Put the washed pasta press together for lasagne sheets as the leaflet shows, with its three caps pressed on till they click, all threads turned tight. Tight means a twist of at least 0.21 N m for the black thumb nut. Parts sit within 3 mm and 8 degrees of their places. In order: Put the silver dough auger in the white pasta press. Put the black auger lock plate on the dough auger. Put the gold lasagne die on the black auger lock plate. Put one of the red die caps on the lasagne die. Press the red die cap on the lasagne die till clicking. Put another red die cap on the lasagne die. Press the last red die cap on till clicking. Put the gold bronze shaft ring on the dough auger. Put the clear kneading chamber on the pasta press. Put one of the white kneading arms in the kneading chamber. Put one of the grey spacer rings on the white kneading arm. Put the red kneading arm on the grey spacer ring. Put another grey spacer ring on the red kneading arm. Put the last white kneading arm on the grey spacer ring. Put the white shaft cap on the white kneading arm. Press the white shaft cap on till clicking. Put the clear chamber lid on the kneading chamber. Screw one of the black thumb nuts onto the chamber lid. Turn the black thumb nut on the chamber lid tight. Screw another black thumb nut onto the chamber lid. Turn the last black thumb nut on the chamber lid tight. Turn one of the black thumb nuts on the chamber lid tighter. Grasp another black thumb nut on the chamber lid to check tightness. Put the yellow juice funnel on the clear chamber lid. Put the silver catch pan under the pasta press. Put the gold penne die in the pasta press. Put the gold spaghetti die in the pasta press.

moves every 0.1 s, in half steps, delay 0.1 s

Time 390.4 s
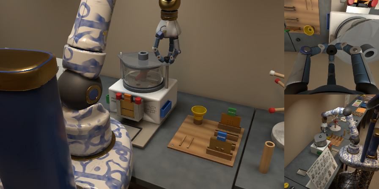C529 R519596497500600500439500579023t500480647i517509646m482510647e477502435

hold
R498494501501454502500
R500494500501414502500
R500494500500432500500
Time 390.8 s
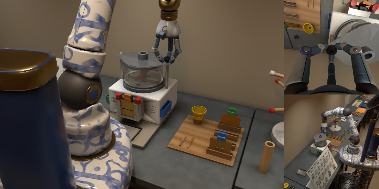C529 R519596497500600500422500563023t500480647i517509646m482510647e478502434

hold
hold
hold
R498494501501454502500
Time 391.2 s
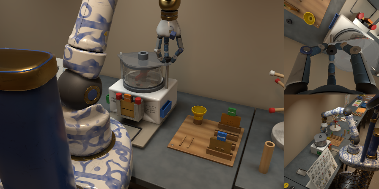C529 R519596497500600499411500545023t500480647i517509646m482510647e478502434

R498494501501414502500e515500486
R500494500503432500500
R500494500500472500500
hold
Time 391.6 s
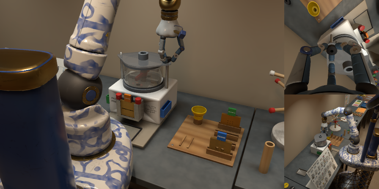C529 R519596498500600500400500506023t500480646i517509646m483510647e481503432

R497494500500500500500
R497494500
hold
R498494501500492500500
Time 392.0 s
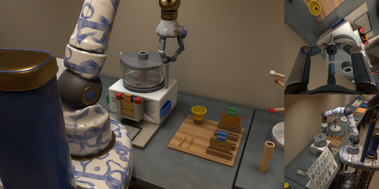C529 R519596498500600500400500505023t500480647i517509646m483510647e480503432

R500494500500454500500
R500494500500420500500
R500494500500436500500
hold
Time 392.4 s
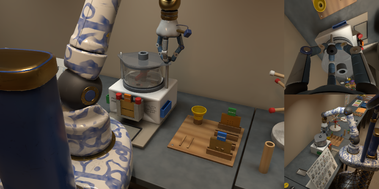C529 R519596498500600500405500469023t500481646i517509646m483510647e482503432

R499494498501496502500
hold
R499494498500500500500
R499494498500492500500
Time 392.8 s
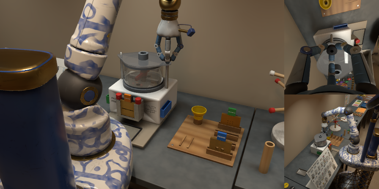C529 R519596498500600500407500464023t500481646i517509646m483510647e482503431

R500494500500454500500
R500494500500420500500
R500494500500436500500i486493493m513492493
R499494498500472500500
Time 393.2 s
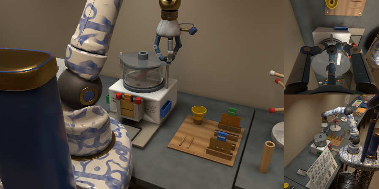C529 R519596498500600500426500433023t500481646i517509646m483510647e483503431

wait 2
Rt500508496i490495495m511494494
Rt500503499i497498499m504498499
Rt500499500i501500500m499500500
R500496500500508500500t500499500i501501500m499501500
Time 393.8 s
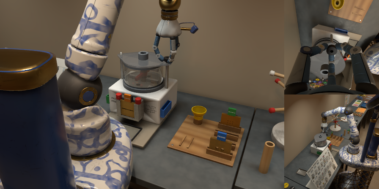C529 R519596498500600500430500429025t500480647i517510647m481510647e483503431

R500498500500550500500t500499499i501501499m499501499
R499502498500594500500t500498499i502501499m498501499
R499504498500618500500t500495500i504503500m496502500
R497502500500622500500i504503500
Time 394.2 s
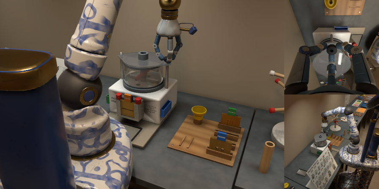C529 R519595498500600500410500457029t500478646i519511646m480511647e482503431

R498500501497622500500
R500500500497622500500
R500500500500624500500m500501500
R500500500500624500500
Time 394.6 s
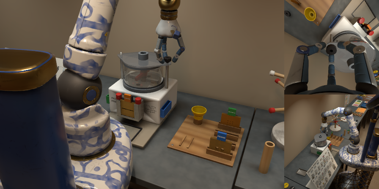C529 R519596498500600500415500552037t500474647i523514646m477513647e478502434

R500498500500622500500
R498500501500622500500
R500500500499622498500
R500500500498622501500
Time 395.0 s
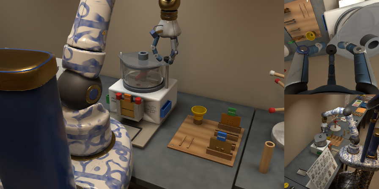C529 R518596498500600501486500599037t500474647i523514646m477513647e475502435

R500500500498622501500
R500500500500622500500t500503500i498499500m503498500
R500498500499622498500t500505500i496498500m505497500
R501498502500614500500t500505500
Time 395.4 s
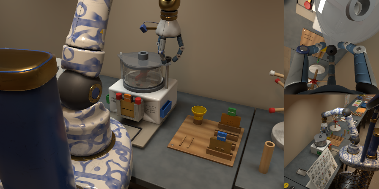C529 R518596498500600500569500573035t500475647i523513646m478513647e473502437

R501500502500572500500t500505500i496498500m505497500
R500500500500528500500t500505500i496497500m501499499
Rt500500499
R500500500500492500500t500499499i496497500
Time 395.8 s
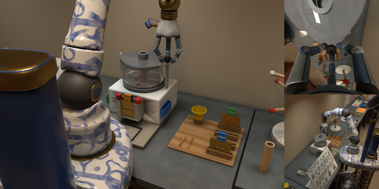C529 R519596498500600500593500537026t500480647i518511646m482512647e472502438

R500500500500456500500t500504498i497498498m505495498
R499498498500416500500t500509497i493496496m510493496
R499498498500396500500t500511497i492494495m513493495
R499498498500392500500t500511496i491492495m514493494
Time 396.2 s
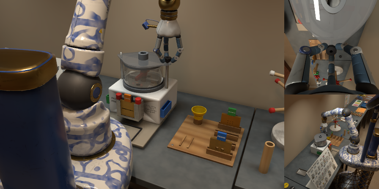C529 R518596498500600500571500570024t500481646i516511646m482511647e474502437

R500498500501392502500t500511496i489491494m514492493
R500498500501392502500t500511495m515491492
R500496500500392500500
R500496500502392499500m514492493
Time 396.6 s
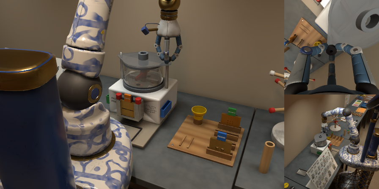C529 R518596498500600500511500599023t500481647i516510646m483511647e475502436

R500496500503392500500
R500496500501392502500
R500496500500392500500
R500496500500392500500
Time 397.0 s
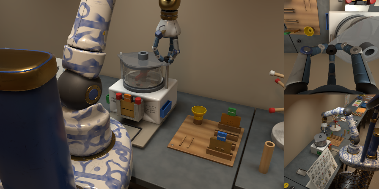C529 R518596498500600500430500572023t500481647i517510646m483511646e478502434

R500496500500392500500
R502498499500400500500
R500498500500436500500
R500498500500474500500
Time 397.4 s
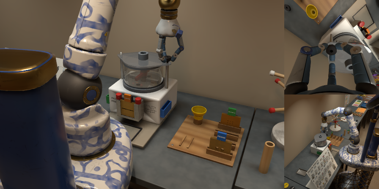C529 R518595498500600500401500513023t500481647i517510646m484511646e479502433

R500500500
hold
hold
R500500500t500512495i488492493m512490494
R500502500
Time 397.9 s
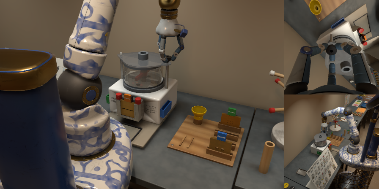C529 R519595498500600500400500502023t500481647i517510646m484511646e480502433

R500502500500502500500
R500502500500504500500
R500500500500510500500
R500500500500516500500
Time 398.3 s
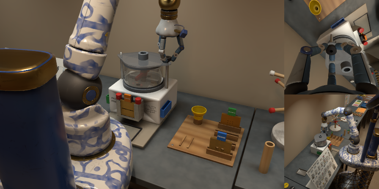C529 R519596498500600500400500504023t500481647i517510646m484511647e480502433

R500500500500524500500
R500500500500528500500
R500500500500530500500
R500500500500532500500
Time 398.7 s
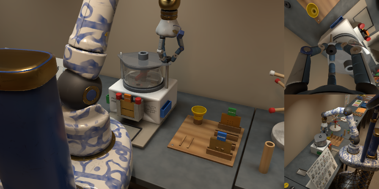C529 R519596498500600500402500522023t500481647i517510646m484511647e479502433

R500500500500534500500
R500498500500538500500
R500498500500538500500
R500500500500536500500
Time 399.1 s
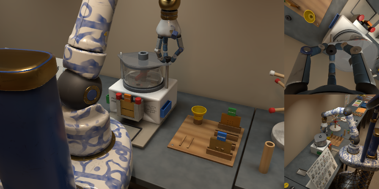C529 R519596498500600500411500546023t500481647i517510646m484511647e478502434

R500500500500534500500
R498500501500530500500
R500500500500518500500m512490493
hold
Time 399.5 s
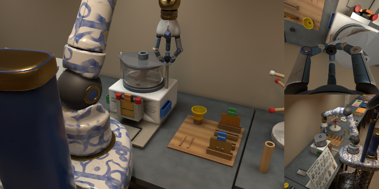C529 R518596498500600500424500565023t500480647i517510646m484511647e478502434

hold
R500496500
R500494500
hold
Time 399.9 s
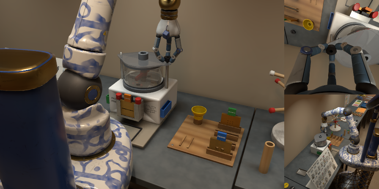C529 R519595498500600500425500566023t500480647i517510646m484511647e478502434

hold
hold
R499500498500546500500
R497500500500592500500
R498500501500612500500
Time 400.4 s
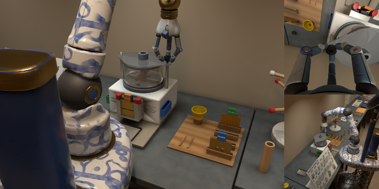C529 R519595498500600500433500574023t500480647i517510646m484511647e477502434

R498500501500614500500i489491494m511489493
R500500500500612500500
R500500500497614500500
R500500500498614501500
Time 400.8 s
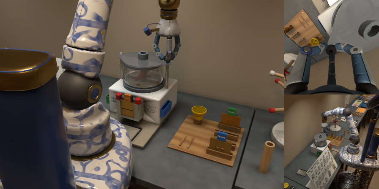C529 R518595498500600501518499598023t500480647i517509646m483510647e474502436

R501500502500616500500
R500500500500614500500
R500500500500612500500
R500500500500614500500
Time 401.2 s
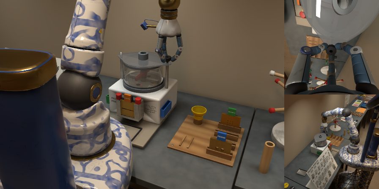C529 R518595498500600500585500552023t500480647i517509646m483510647e472502438

R500500500499614498500
R500500500497612500500
R498500501498606501500
R498500501500568500500
